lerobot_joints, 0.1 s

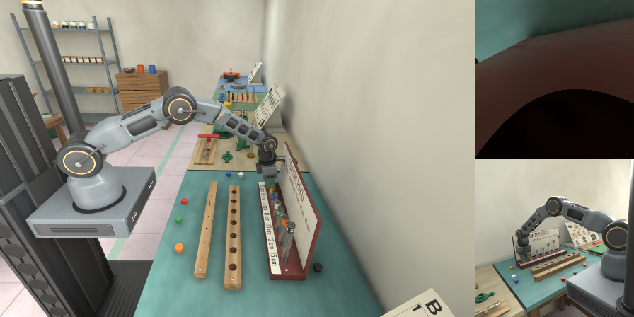R joints -16 59 64 -4 46 19, 658 159 843, 18 0 -98, -1 -100 0, 21. Torso joints 493. Base. Camera 496 -596 1388, 3 87 -50, 100 -2 2
{"j1.pos": -15.7, "j2.pos": 59.4, "j3.pos": 64.5, "j4.pos": -3.8, "j5.pos": 46.5, "j6.pos": 18.8, "grip.pos": 23, "t1.pos": 492.7, "forward.pos": 0.0, "left.pos": 0.0, "turn_left.pos": 0.0}

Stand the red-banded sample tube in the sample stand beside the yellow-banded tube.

{"j1.pos": -15.7, "j2.pos": 59.3, "j3.pos": 64.5, "j4.pos": -3.8, "j5.pos": 46.5, "j6.pos": 18.8, "grip.pos": 39, "t1.pos": 492.7, "forward.pos": 0.0, "left.pos": 0.0, "turn_left.pos": 0.0}
